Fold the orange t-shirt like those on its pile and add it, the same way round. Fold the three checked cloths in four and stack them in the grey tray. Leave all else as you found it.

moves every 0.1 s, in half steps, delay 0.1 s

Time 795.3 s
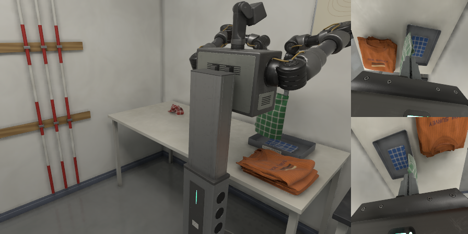C520 R664585596502599511423509437002e689500535 L640585626511599500578492563002e584499660

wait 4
R504504499 L503504499
R508510501 L506510500
R518520502500498500500 L515522499500498500500
R526530503 L523530500
R533540502500498500500 L530540500500496500500
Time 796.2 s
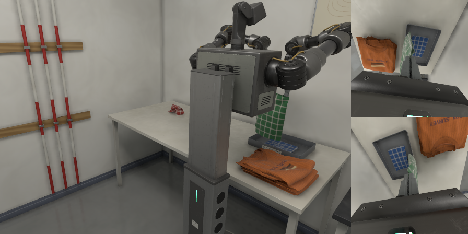C520 R665587596502599511423509437002e690501535 L641587626511599500577491563002e585501660

R536546500500498500500 L532546501
R535548502500496500500 L532550501500496500500
R532550501 L528548500501496498500
R527548501 L525548501
R523550500503498499500 L522550497501498498500
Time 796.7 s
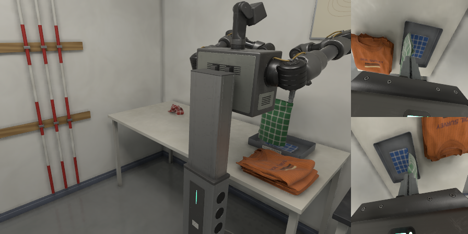C520 R673597596502599510425508435002e693509535 L648597626511599500576492565002e592508658

R520550499 L520550499
R518550498 L518550498
R517546500501500498500e505526504 L517546500501500498500e518526492
R518542504501500496500e502522507 L518542504503500497500
R520534514 L520534514
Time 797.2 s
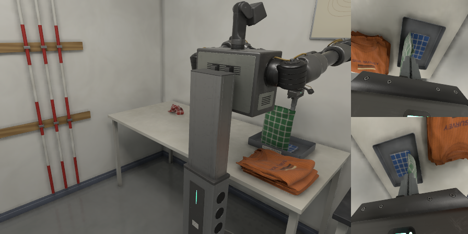C520 R679609596502599511425509434002e696517535 L653609626511599501575491565002e598517657

R524528522503500497500 L524528522
R531524531 L532522529501498496500
R537524533 L536524535
R540522536503500497500 L540524536503500497500
R540524536504500495500 L539524538503500497500
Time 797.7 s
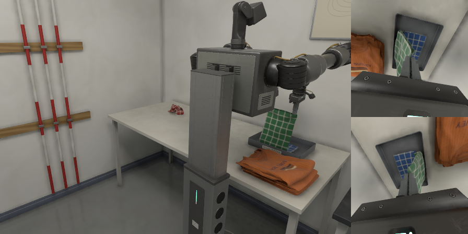C520 R685616601504599513425511435002e695523538 L659616631513599502574488566002e601522655

R540526536504500495500 L540524536504500495500
R542526537504500495500 L542526537504500495500
R539530538504500495500 L542530537505500493500
R541534539507500494500 L540534536507500494500
R540538536507500494500 L540538536507500494500
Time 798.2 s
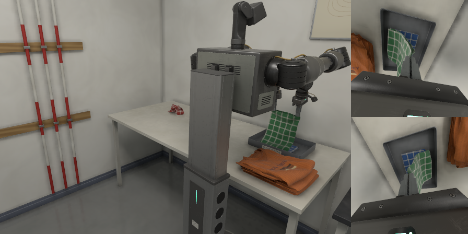C520 R696623611507599515426516435002e692530545 L670623640517598505574484565002e605529652

R540540536507500494500 L540540536507500494500
R538542535507500494500 L540542536505500493500
R538542535507500492500 L538542535505498491500
R537544533505500491500 L536544535507500492500
R536544535505500491500 L534544534507500492500
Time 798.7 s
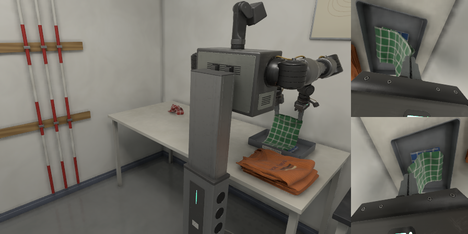C520 R704632618511597520426522436002e689538549 L679632648521597508573479564002e609537648

R534546534507500494500 L535546532507500494500
R534546534507500494500 L535544532507498494500
R529542530507500494500 L532542529507500494500
R525536526505500493500 L525536524505500493500
R519526518504500495500 L517526517504500495500
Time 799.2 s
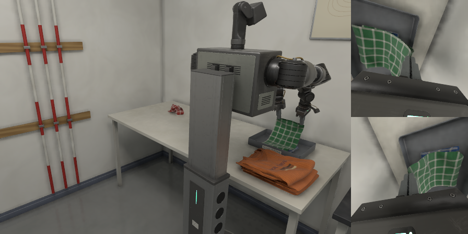C520 R713643626516596524428528437002e680550557 L687643656526596513572472563002e614548640

R510516512503500497500 L511516510
L506508507
R502502501
L501500498
hold
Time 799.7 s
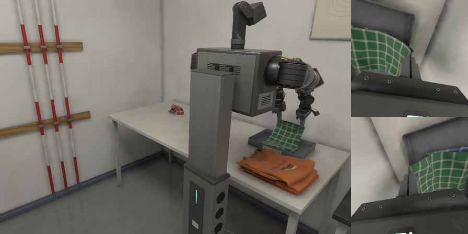C520 R715647629518595526428531437002e676556560 L690647658528595515572469563002e615554636

hold
hold
hold
hold
R500496500 L500498500
R501494503 L502494501
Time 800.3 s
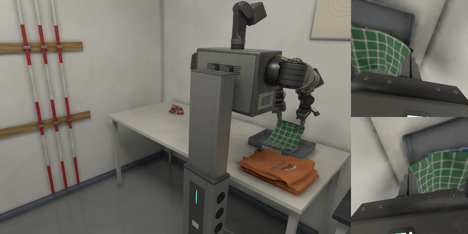C520 R715647629518595526428531437002e676556560 L690647658528595515572469563002e615554636

R505488504501500498500 L503488503501500498500
R507484505 L507482505
R508480503 L507480505503500499500
R507480505501500498500 L508480503503500499500
R506484502 L506486502
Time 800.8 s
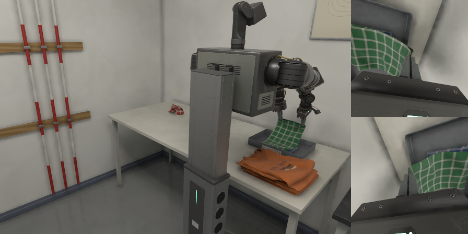C520 R717643629519595526429531437002e676554560 L691643659528595516571468563002e615552637

R504490501 L504490501
L501496503
hold
hold
hold
hold
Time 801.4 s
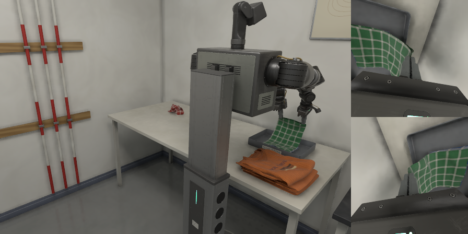C520 R717642630520595526429532438002e676553560 L691642659529594516571468562002e616551636

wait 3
R496502499 L497500497
R493504495503500499500 L494502493501500498500
R485508488 L485508488
R481512482 L478514484
R472518479 L472520479501500498500
R467524475501500498500 L467522475
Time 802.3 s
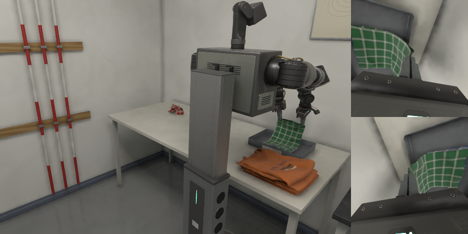C520 R715644627520594527429533438002e681552556 L689644657529594516571467562002e613550640

R463526472503500497500 L463526472501500496500
R463526472503500497500 L465526472503500497500
R465526472503500497500 L465528474503500497500e481504523
R465530472503500497500 L465528472503500497500e485506518
R467532473503500497500 L465530474503500497500e486510516
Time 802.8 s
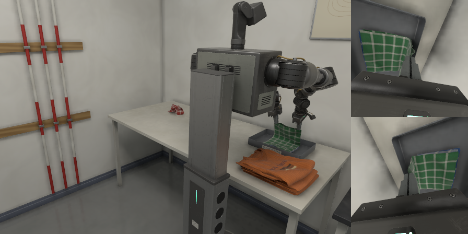C520 R705651621523593529430536439002e688553548 L679651650532593519570464561002e607551648

R467532473503500497500 L467532473504500495500e487514512
R467532475504498495500 L467532473
R467532473504500495500 L467532475504500495500
R469532474504500495500 L469532474504500495500
R469534474504500495500 L469534474506500496500
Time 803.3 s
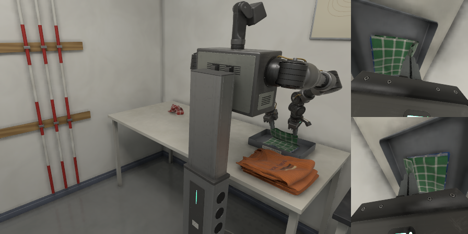C520 R698658615526591532431541440002e690557544 L672658644535591521569459560002e604555651

R470534476505500493500 L470534476506500496500e485536505
R470534476505500493500 L470534476507500494500e480542508
R470534478505500493500 L470536478507498494500e482544504
R472534477505500493500 L472534479507500494500
R473532480505502493500 L475532480507500494500
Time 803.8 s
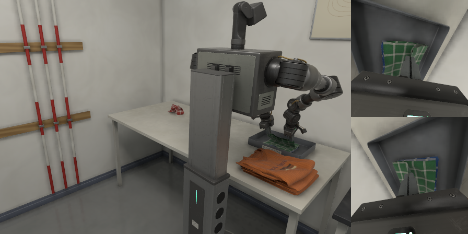C520 R691666610530589535433546441002e690562542 L665666639539589526567454559002e601562652

R479528482505502493500 L481526482506500496500
R485520488 L484520486
R490514492 L490514492503500499500
R494506498501500498500
R496502499
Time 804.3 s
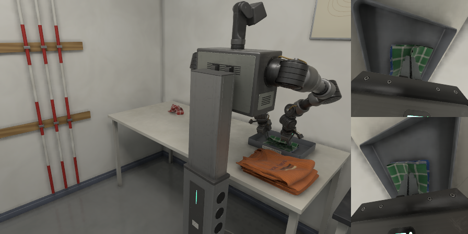C520 R687671607534587536434549443002e689567541 L661671636541587529565450557002e600567651

hold
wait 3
R499500497 L499500497
R497502497 L495502496
R494506493 L492506493501500498500
R490508492503500499500 L490508492
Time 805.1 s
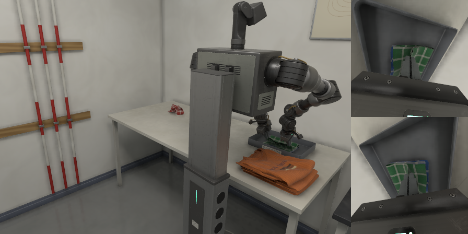C520 R687671606534587537435550443002e689568541 L661671636541587529565450557002e600568651

R489512490 L489512490
R489514490 L489512490503500499500
R489516490501500498500 L489516490e487524500
R490514492501500496500 L491514490503500497500e485528501
R490514492e497520490 L489516494
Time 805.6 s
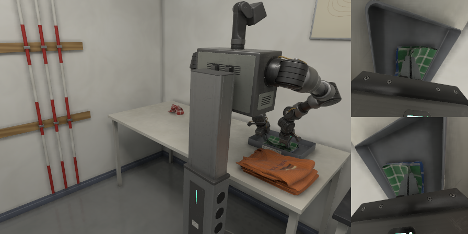C520 R685674604535586537435551444002e689570540 L659674634542586530565449556002e599571650

R491514495503500499500e499524485 L491514495501500496500
R496512494503500499500e502522484 L495512496
R498508495e501518485 L498508495
R499504497
hold
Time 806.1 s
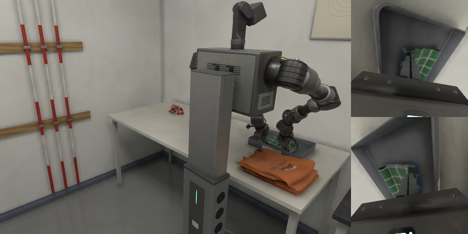C520 R683677603536585539436553444002e688575537 L657677632543585530564447556002e597575650

hold
hold
hold
R502500501500500500510 L502500501502500501510
R503498503500500500509 L503500503502500501508
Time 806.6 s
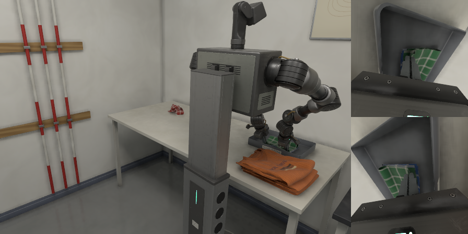C520 R683677603536585539436553444002e688576536 L657677632543585530564447556002e597575650

R506498507 L507498505
R508496507500500500510 L506496507500500500511
R508494507 L506494507
R505490504500500500513 L504492506500500500514
R500488500 L501486503
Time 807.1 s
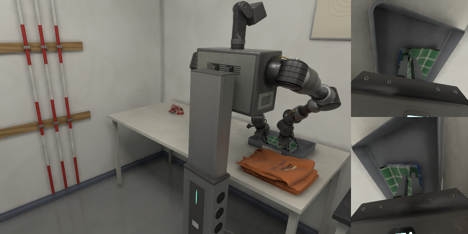C520 R684677604536585539436553444015e688575537 L658677633543585531564447556014e597574650

R497482497 L497482497
R493476491 L490476492
R488470487 L485470488
R485466484497500503500 L483466487497500503500
R487462483493500506504 L483462489493498508503
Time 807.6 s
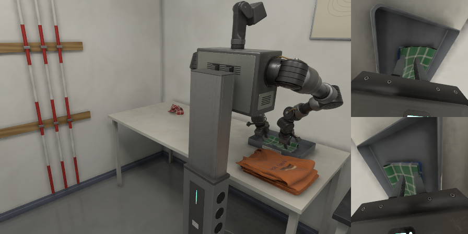C520 R683671602536585539436553444024e691572535 L656671632543585531564447556024e597571653

R490456481487500512500e517462500 L482458491489498513500
R492454480483500517506 L479454492485500518503e503458516
R493446478480500518500 L477446494484500520500
R494442475480500518500 L476440496484500522500
R495434473480500518500 L475434497484500522500
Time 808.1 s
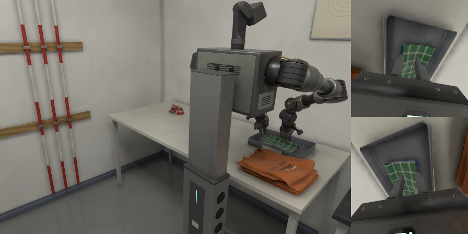C520 R681662598527591530431541440030e694564535 L652662631534591523569459560029e596564656

R498430471480502518504 L475430499484500522504
R501432475483502517500 L477432500484500520500
R502440477484500515500 L478440501486498516500
R502456484490500511500 L485456501490498511500
R500470489493500508500 L491470501493500508500e501470504
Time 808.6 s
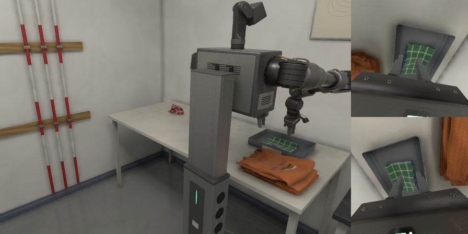C520 R680645592513598516426521435034e699551533 L646645630518598511573479565033e594550662

R500486494 L496486501
R501494498497500501500
L498500499
hold
hold
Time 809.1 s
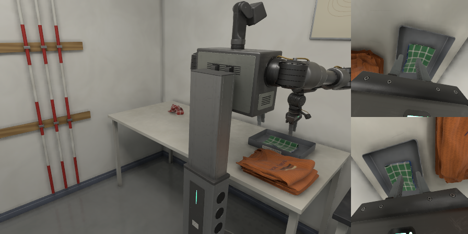C520 R680642591511598514426517435034e699550533 L646642631516598508574483565033e595548662

B500500498
B499500494
B498500487
B498500479
B497500471
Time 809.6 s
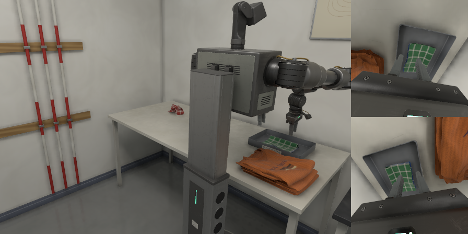C520 R681643588511598514424517437034e699550528 L647643629516598508576483563033e598548660

L501500496 B496500464
R501500496 B495500458
B494500451
L501498498 B493500446
B493500440
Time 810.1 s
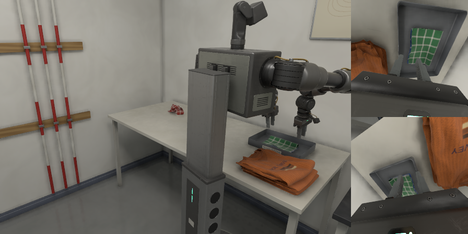C520 R686643571513598512417517447034e696550511 L658643616517598506583483553033e612548654

B492500434
R501498498 L501500498 B491501429
B491501424
R499498497 B491501421
B490501418
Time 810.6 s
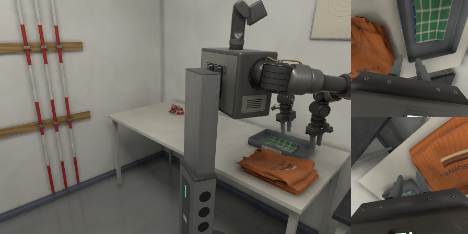C520 R690642534516598508406517471034e681549469 L674643584518598501594483530033e642548631

B490501416
R498500499 B489501412
B489501411
B489501409
R498498499 L499498497 B490501410
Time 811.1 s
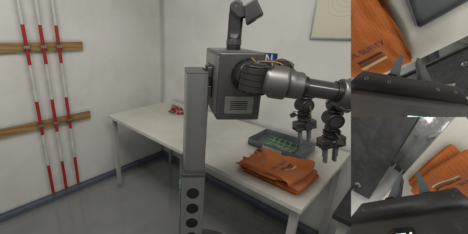C520 R681643492517598503402517500034e653550433 L681643545517598496599483500033e665548598

B489501410
B489501411
B490501413
B490501416
B490501418
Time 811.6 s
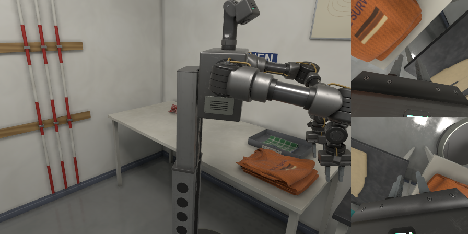C520 R661642457518598498406517528034e622550410 L677642508515598491594483472033e676548567

L499500502 B490501422
B491501424
B492501428
B493501434
B493501439
